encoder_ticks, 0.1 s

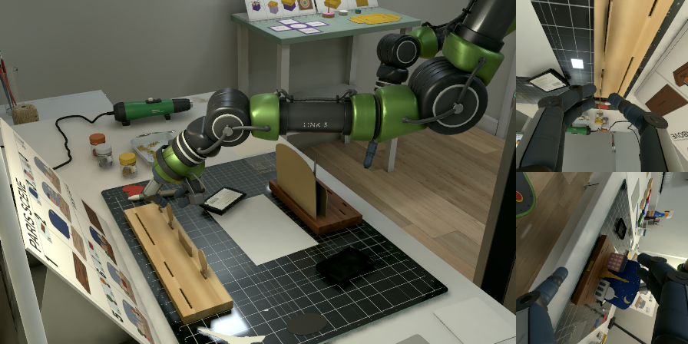R joints -21 -39 121 11 -66 -57, 261 -39 103, 30 79 -54, 6 55 83, 99, tips 0 -59 146, 12 57 146, -12 57 147. L joints 3 13 77 5 -42 -145, 659 183 97, 24 -44 -87, 87 49 0, 17, tips 0 18 145, 12 -17 147, -12 -17 147. Torso joints 702. Base. Camera 466 1067 634, 3 -88 -47, -100 -4 0
1812,1602,3423,2168,1295,1404,99,0,-59,146,12,57,146,-12,57,147,2083,2194,2929,2108,1569,396,17,0,18,145,12,-17,147,-12,-17,147,702,0,0,2048

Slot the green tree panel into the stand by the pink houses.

1806,1603,3422,2164,1294,1410,100,0,-59,146,12,58,146,-12,58,147,2083,2194,2930,2108,1568,396,17,0,18,145,12,-17,146,-12,-17,146,702,0,0,2048
